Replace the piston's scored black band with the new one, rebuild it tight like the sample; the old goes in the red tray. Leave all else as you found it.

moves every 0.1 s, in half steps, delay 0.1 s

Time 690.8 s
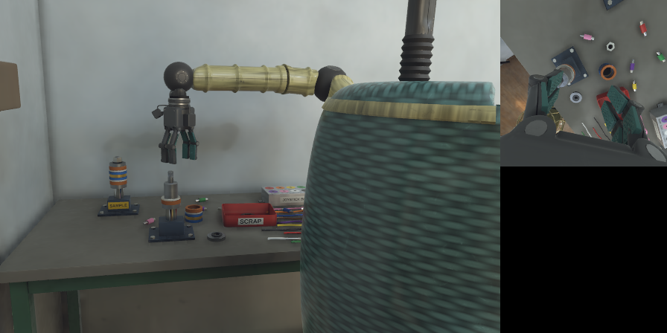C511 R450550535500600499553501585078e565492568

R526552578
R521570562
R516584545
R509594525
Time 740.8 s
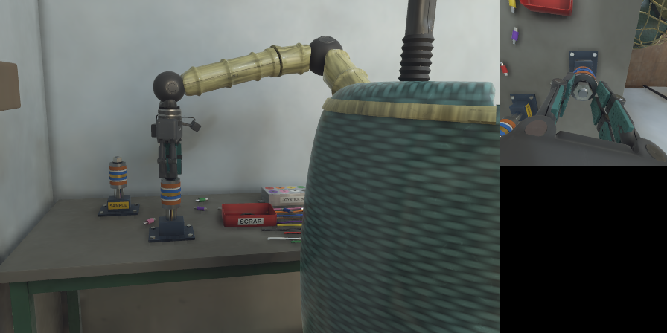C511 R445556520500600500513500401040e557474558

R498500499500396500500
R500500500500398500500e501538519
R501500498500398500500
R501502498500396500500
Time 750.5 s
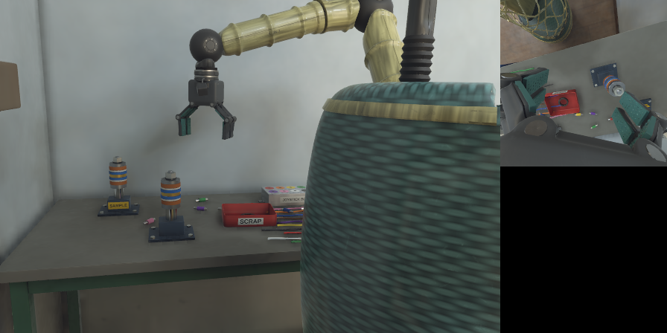C511 R472530506500600501406500533112e585443537

R499498497
hold
hold
hold
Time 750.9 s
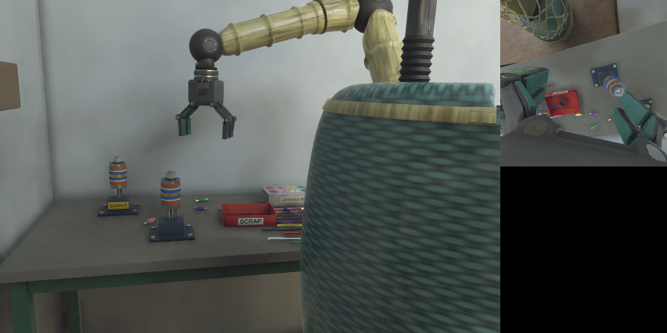C511 R472530506500600500406500533112e585443537

hold
hold
hold
hold
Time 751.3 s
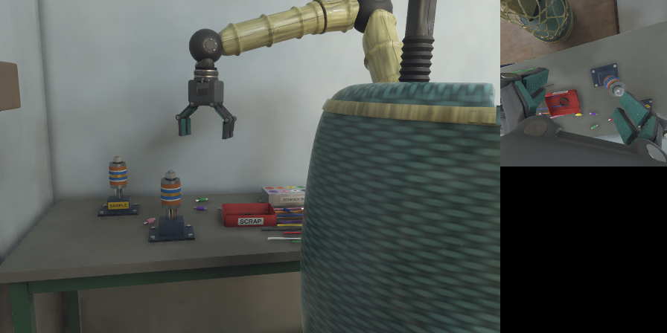C511 R472530506500600500406500533112e585443537

hold
hold
hold
hold
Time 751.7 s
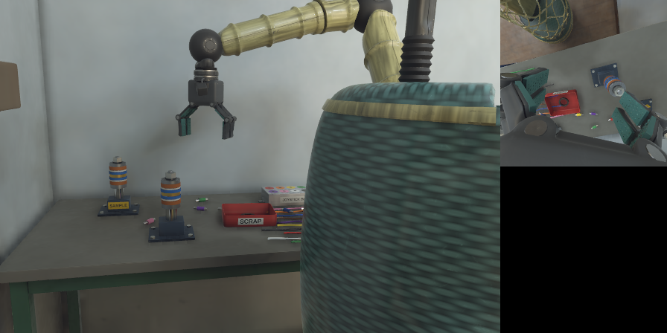C511 R472530506500600500406500533112e585443537

done
